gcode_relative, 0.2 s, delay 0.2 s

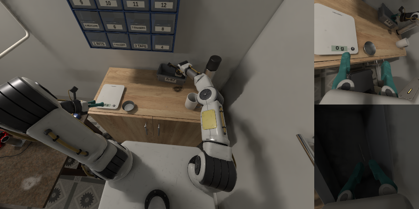R 742 -83 61, 60 11 -79, 80 -12 59, 11. L 342 373 157, 62 -52 -58, -35 -85 39, 72. Camera 14 7 693, 55 5 -83, 9 -100 0

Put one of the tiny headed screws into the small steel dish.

T1 G91 G1 X-30.9 Y4.9 Z10.3 A2.2 B1.9 C-6.3 S14.0
T2 G91 G1 X0.0 Y-0.1 Z0.0
